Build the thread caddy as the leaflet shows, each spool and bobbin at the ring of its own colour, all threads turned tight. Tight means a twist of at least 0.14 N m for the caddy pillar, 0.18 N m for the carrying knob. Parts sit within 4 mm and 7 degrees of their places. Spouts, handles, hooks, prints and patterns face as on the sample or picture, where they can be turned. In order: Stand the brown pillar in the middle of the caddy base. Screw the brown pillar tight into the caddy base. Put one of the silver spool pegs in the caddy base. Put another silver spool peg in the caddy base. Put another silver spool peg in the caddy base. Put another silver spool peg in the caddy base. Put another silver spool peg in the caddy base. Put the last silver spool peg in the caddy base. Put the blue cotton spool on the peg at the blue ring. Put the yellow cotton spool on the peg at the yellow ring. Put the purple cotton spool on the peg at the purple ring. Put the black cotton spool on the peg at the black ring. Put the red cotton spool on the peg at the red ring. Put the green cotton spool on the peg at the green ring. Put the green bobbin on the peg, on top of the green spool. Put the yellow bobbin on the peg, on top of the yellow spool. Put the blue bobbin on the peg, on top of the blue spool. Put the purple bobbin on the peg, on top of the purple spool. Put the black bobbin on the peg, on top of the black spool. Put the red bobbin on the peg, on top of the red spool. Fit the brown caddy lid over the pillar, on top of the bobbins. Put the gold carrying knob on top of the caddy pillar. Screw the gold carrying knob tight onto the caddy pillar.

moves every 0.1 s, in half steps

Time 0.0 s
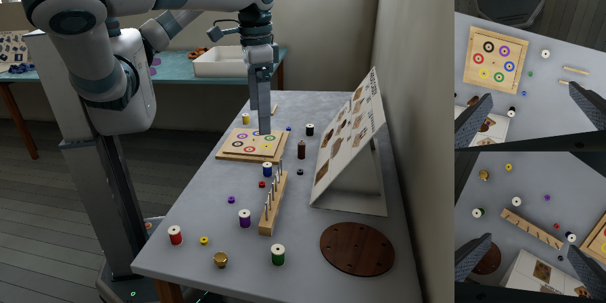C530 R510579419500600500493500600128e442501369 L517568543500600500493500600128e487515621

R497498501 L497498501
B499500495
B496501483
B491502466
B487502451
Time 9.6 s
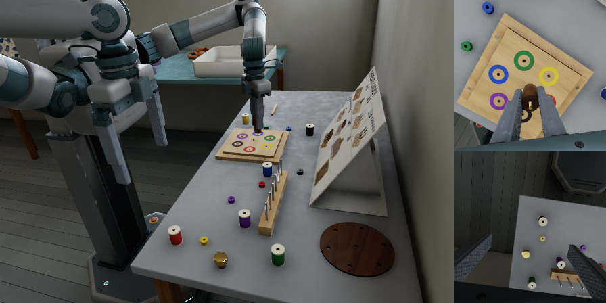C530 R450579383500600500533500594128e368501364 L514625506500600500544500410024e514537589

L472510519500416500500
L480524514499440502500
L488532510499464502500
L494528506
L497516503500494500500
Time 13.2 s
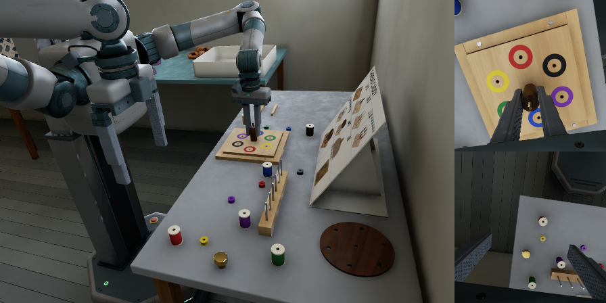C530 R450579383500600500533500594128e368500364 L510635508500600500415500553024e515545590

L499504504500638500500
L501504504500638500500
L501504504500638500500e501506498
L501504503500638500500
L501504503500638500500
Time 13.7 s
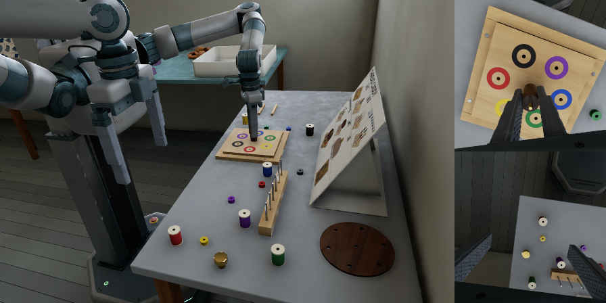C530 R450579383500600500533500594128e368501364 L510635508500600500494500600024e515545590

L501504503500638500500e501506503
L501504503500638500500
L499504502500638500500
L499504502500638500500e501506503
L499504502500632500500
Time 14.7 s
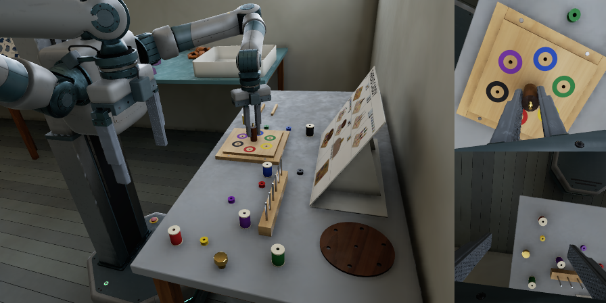C530 R450579383500600500533500594128e368501364 L510635508500600500597500525024e516547591

hold
L499504502500500500512
hold
L499502502
hold
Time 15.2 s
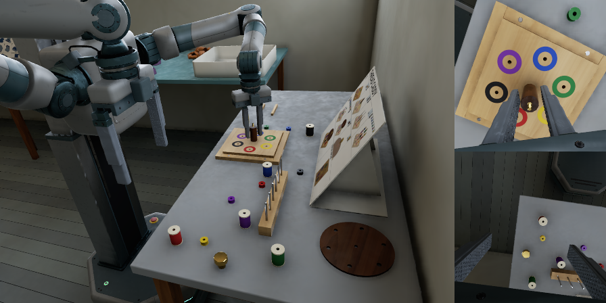C530 R450579383500600500533500594128e368501364 L510636508500600500597500525036e516547590

L497496501500476500500
L499496502500436500500e500496500
L499498502500396500500
L499498502500374500500
L497500501500364500500e501496498
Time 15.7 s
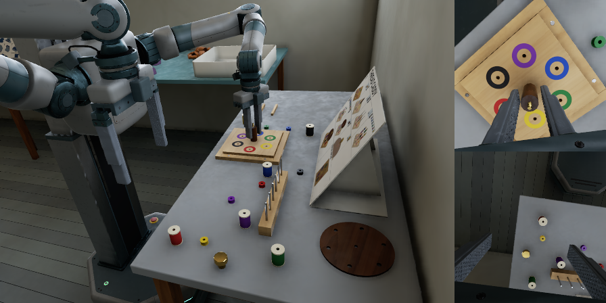C530 R450579383500600500533500594128e368501364 L510635508500600500570500572036e516547590

L497498501500362500500
L499498502500360500500
L499498502500360500500e500496500
L499498502500360500500
L497498501500360500500
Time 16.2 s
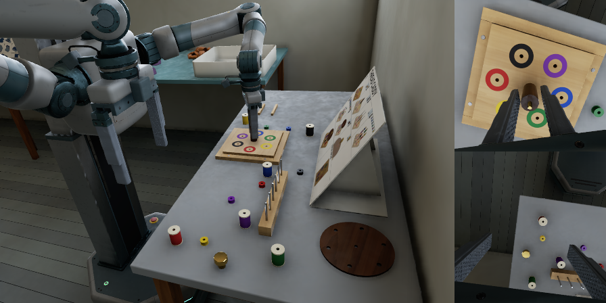C530 R450579383500600500533500594128e368501364 L510635508500600500480500598036e516546590

L497498501500362500500e500494500
L497498501498362499500
L499498502498362499500
L499498502500360500500e500498500
L499498502500360500500
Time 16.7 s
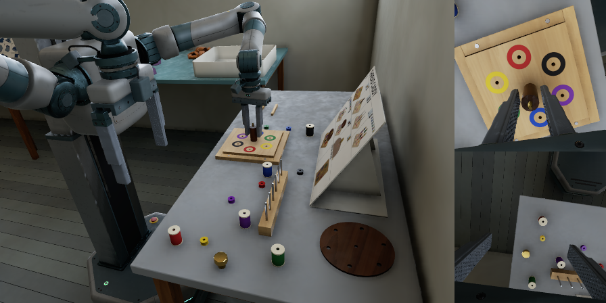C530 R450579383500600500533500594128e368501364 L510635508500600500408500539036e515545590

L499498502500360500500e499492496
L499498502500360500500
L497498501500360500500
L497498501500360500500e500492494
L497498501500362500500
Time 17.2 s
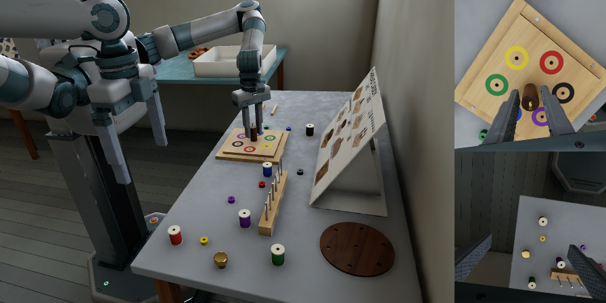C530 R450579383500600500533500594128e368501364 L510635508500600500416500446036e515544590

L499498502500362500500
L499498502500362500500
L499498502500360500500e500496500
L499498502500360500500
L499498502500360500500e499490496
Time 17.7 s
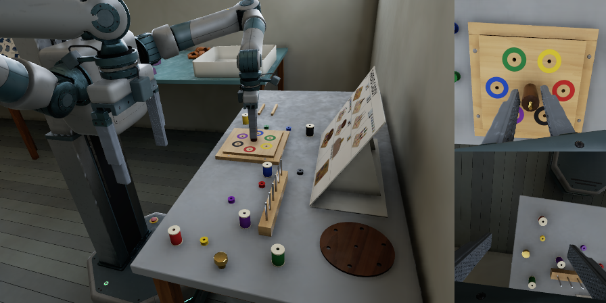C530 R450579383500600500533500594128e368501364 L510635508500600500497500400036e515543590

L497498501500360500500
L499498502500360500500
L497498501500362500500e500496494
L499498502500384500500
L499498502500426500500
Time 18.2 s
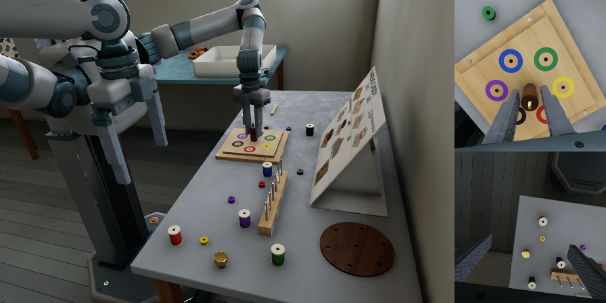C530 R450579383500600500533500594128e368501364 L510635508500600500577500436036e515541589

L499498504500464500500
hold
hold
L497500501
L497500501500500500464
hold
